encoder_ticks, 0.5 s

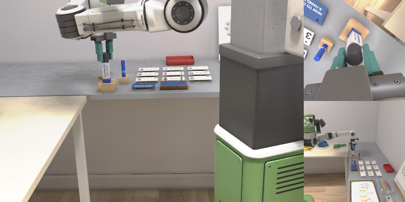R joints -56 83 82 81 -82 -97 134, 855 127 138, 0 0 -100, -37 93 0, 37. Torso joints 346. Base. Camera -765 493 509, 89 -31 -33, -34 -94 -4
1412,2995,2981,2968,1115,944,3573,37,346,0,0,2048

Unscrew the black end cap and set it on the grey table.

1409,2994,2980,2968,1112,945,3760,0,346,0,0,2048
